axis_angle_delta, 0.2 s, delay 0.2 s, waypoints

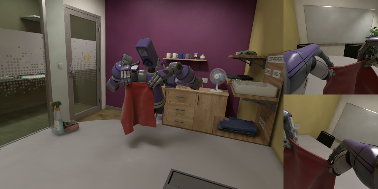R 662 -67 439, 33 22 -92, 94 5 35, 4, tips 14 37 124, 21 57 125, 4 57 126, -13 56 121. L 661 68 443, 19 -64 -75, -95 8 -31, 0, tips 15 -38 125, 22 -52 126, 4 -50 127, -12 -47 122. Base. Camera 1701 204 617, -96 -17 -22, -19 98 4

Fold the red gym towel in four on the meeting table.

right position: 0.0 0.0 0.0; gripper: 0.1; thumb: 0.1 0.1 0.0; index: 0.1 0.0 0.0; middle: 0.0 -0.1 0.0; ring: 0.0 -0.5 0.0
left position: 0.0 0.0 0.0; rotation: 0.53 -0.70 -0.48 0.3; thumb: 0.6 -4.1 -2.3; index: -0.3 2.7 -1.4; middle: 0.2 1.5 -0.9; ring: 0.0 -0.1 0.0
base: 0.0 0.0 0.0
